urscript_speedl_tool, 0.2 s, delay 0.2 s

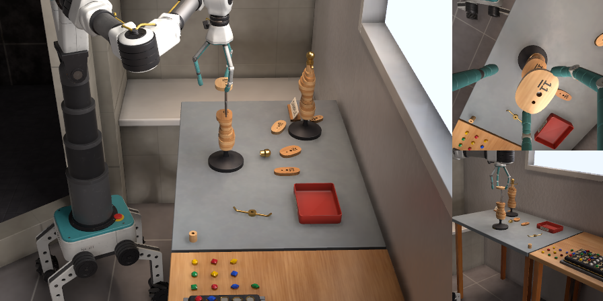R -22 972 1911, -1 100 0, 100 1 3, 90, tips 0 -58 200, 42 23 200, -43 22 200. Base. Camera 1285, 0 54 84, 100 0 0

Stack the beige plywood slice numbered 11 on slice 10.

speedl(in_tool([-0.001, 0.004, 0.019, 0.00, 0.00, 0.00]), a=5)
rq_move(146)
set_thumb([0.000, 0.000, 0.000])
set_index([0.000, 0.000, 0.000])
set_middle([0.000, 0.000, 0.000])
set_base([0.000, 0.000, 0.00])
